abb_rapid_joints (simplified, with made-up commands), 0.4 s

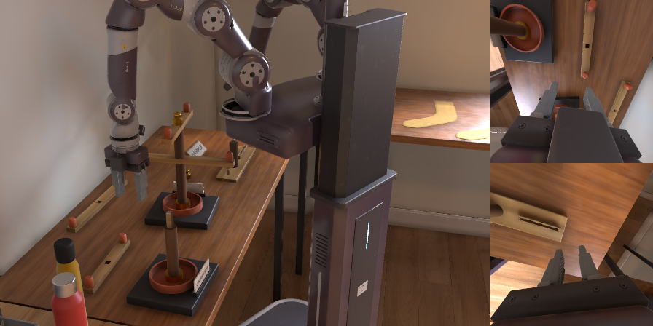R joints 6 36 50 71 -1 22 116, 448 -231 103, 0 -1 -100, 85 -52 1, 30. L joints 65 33 18 122 -3 7 50, 187 458 179, -1 0 -100, 93 38 -1, 52. Torso joints 779. Base. Camera -903 1137 856, 64 -63 -43, -70 -71 -1
T_ROB_R: MoveAbsJ [6.1,36.5,50.1,71.4,-0.6,21.6,115.9], v10, fine, tool0;
T_ROB_R: g_MoveTo 29.7;
T_ROB_L: MoveAbsJ [64.6,33.4,17.7,122.3,-2.7,7.0,50.3], v10, fine, tool0;
T_ROB_L: g_MoveTo 52.2;
Set_torso [779.3];
Set_base [0.0,0.0,0.0];

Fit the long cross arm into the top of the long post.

T_ROB_R: MoveAbsJ [6.2,36.4,50.1,71.4,-0.5,21.6,115.8], v10, fine, tool0;
T_ROB_L: MoveAbsJ [46.0,46.0,16.3,108.6,0.0,9.0,79.6], v400, fine, tool0;
Set_base [0.1,0.1,0.0];
